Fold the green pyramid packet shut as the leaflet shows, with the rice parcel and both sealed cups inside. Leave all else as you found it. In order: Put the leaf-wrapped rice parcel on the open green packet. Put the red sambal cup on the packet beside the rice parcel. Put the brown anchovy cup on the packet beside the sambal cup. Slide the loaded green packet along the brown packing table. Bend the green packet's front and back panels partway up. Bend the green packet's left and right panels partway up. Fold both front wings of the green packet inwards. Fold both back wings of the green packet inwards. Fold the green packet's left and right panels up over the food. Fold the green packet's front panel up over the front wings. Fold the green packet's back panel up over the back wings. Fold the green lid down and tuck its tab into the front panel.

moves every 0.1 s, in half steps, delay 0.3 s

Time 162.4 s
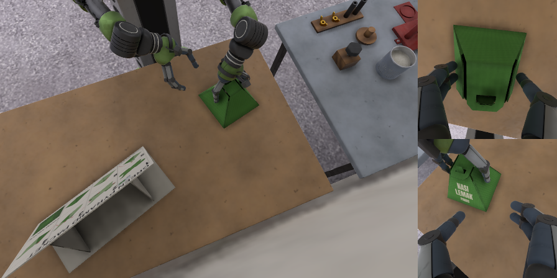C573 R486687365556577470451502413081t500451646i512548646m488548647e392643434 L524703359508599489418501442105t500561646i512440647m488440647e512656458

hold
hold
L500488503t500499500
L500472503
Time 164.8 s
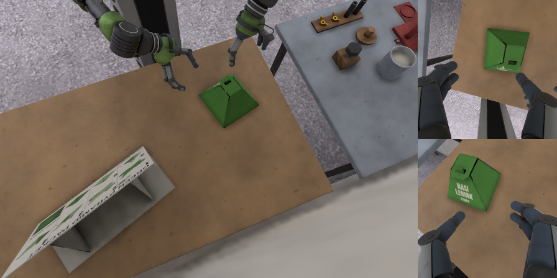C573 R486687365556577470451502413081t500451646i512548646m488548647e392643434 L535671376508599489418500442104t500561646i512440647m488440647e512656460

hold
hold
hold
hold
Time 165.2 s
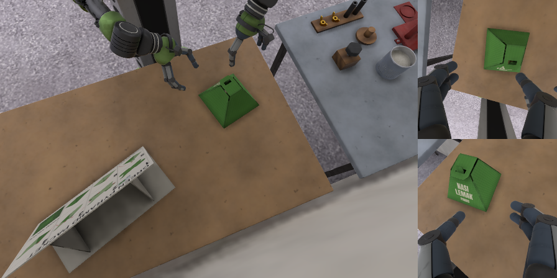C573 R486687365556577470451502413081t500451646i512548646m488548647e392643434 L535671376508599489418500442104t500561646i512440647m488440647e512656460

done
